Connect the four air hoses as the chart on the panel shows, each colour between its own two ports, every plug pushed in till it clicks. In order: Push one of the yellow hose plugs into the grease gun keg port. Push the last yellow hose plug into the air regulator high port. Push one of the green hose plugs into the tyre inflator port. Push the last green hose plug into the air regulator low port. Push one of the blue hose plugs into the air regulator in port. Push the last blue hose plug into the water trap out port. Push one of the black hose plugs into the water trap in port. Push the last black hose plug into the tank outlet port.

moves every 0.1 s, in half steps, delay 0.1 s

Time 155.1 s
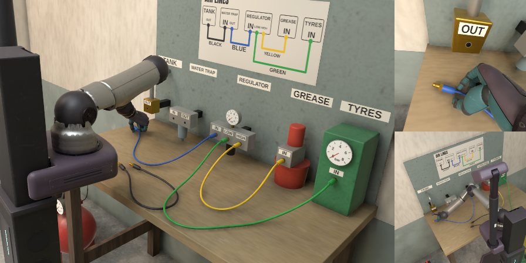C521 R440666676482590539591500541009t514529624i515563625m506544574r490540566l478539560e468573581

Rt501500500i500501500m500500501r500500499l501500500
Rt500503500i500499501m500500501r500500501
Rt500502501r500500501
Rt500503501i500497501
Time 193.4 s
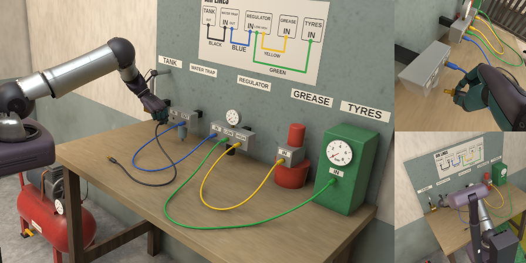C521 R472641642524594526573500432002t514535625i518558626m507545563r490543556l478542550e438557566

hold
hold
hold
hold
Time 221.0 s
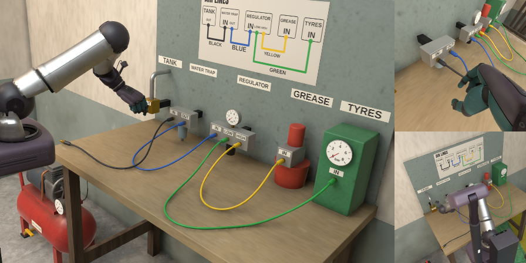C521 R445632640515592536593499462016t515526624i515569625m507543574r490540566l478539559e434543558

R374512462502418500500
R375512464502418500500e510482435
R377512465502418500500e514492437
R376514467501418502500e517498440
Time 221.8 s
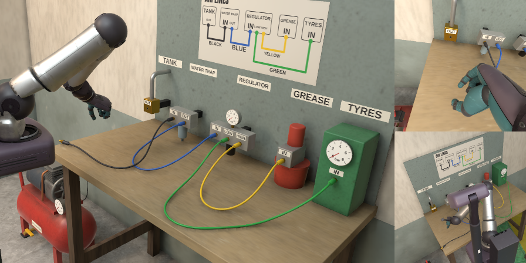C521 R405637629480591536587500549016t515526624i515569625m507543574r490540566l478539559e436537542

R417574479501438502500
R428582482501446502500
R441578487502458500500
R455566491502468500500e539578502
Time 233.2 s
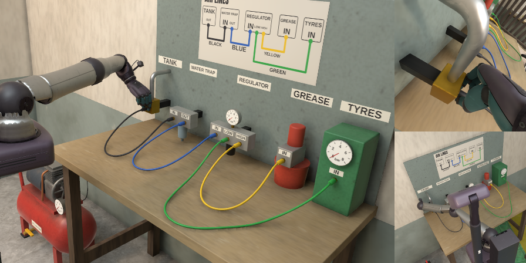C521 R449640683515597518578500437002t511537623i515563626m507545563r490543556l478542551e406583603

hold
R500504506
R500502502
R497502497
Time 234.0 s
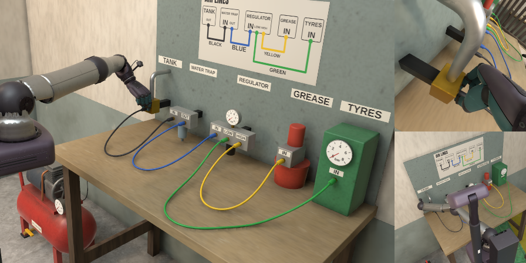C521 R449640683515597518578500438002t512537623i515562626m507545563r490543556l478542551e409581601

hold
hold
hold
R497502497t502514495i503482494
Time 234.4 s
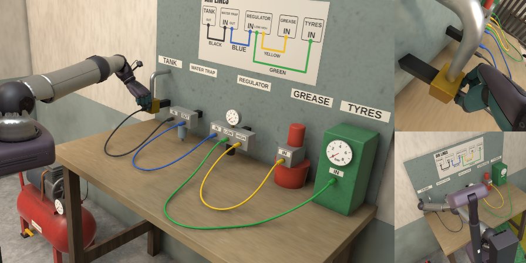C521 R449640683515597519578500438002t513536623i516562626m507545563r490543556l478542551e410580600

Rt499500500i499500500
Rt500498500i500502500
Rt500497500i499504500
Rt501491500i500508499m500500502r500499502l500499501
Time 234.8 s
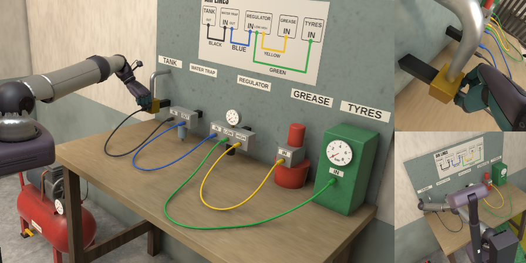C521 R449640683515597519578500438005t513534624i515563627m507545563r490543556l478542551e411580600

Rt501490500m500497504r501497503l500500503
Rt501494500i500503499m500499507r500498506l500499504
Rm500500506r500499504l501497504
Ri500498500m499501506r500500503l501498505
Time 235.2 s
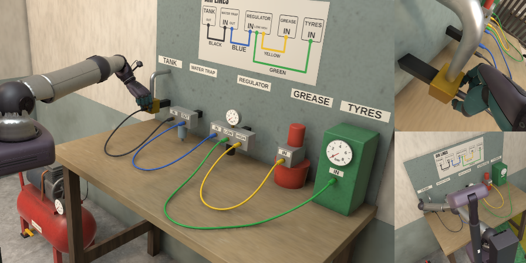C521 R449641682515597519579500438017t514525624i515570626m507542567r490540559l478541554e411580600

Rm499500505r500500502
Rm500500502r500500502
Rt501500501m500500502r500500502l500500502
Rr500500502
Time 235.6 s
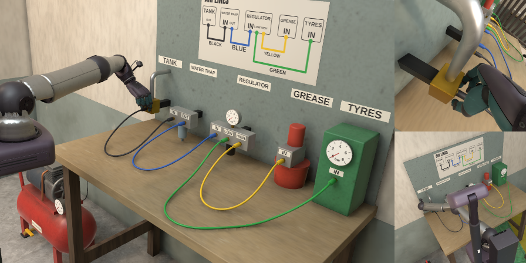C521 R449641682515597519579500438016t515525625i515569626m506543574r490540564l478539559e411580600

Rr500500502
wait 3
R495500497
hold
hold
R497500497
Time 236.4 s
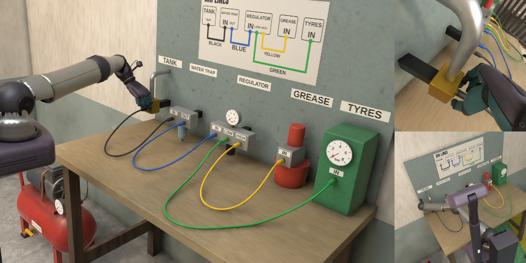C521 R448640682515597519579500438016t515525625i515569626m506543574r490540566l478539560e411580600

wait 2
R492482490t500489500i500511500
R486462484t500484500i500515500
R477446476
R469442469
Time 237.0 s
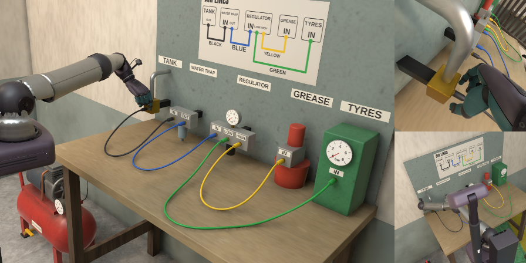C521 R447636680515597519579500438036t515512625i515582626m506543574r490540566l478539560e413575598

R459440459
R449438448
R436436434
R426436426e528424447
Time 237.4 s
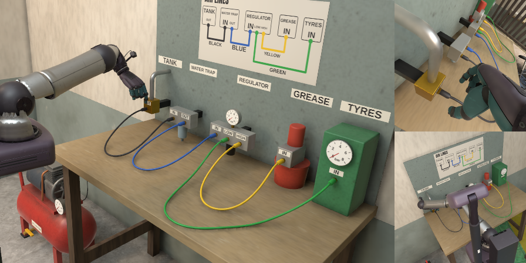C521 R441627674515597519579500438039t515509625i515584626m506543574r490540566l478539560e417568593

R425440423e511410449
R429444428e495404453
R441456440e487416462
R456468454e489440470
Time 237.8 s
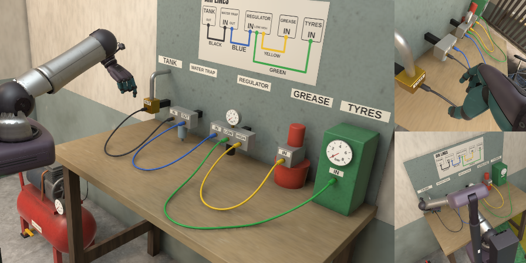C521 R430617663515597520579500438039t515509625i515584626m506543574r490540566l478539560e420554585

R472482472
hold
hold
hold
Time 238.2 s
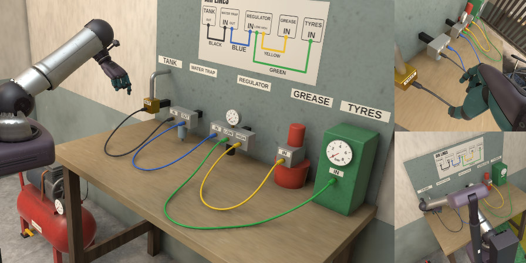C521 R426614658515597519579500438039t515509625i515584626m506543574r490540566l478539560e418546582

hold
hold
hold
hold
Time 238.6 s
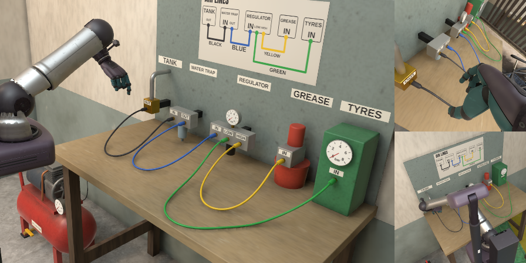C521 R426614658515597519579500438039t515509625i515584626m506543574r490540566l478539560e418546582

hold
hold
hold
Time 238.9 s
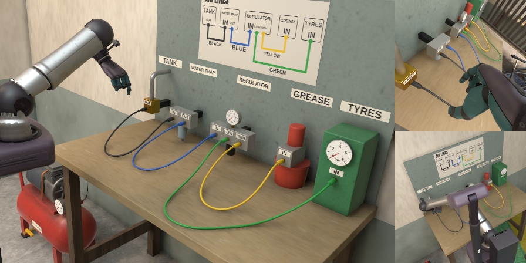C521 R426614658515597519579500438039t515509625i515584626m506543574r490540566l478539560e418546582

hold
hold
R496500501
done
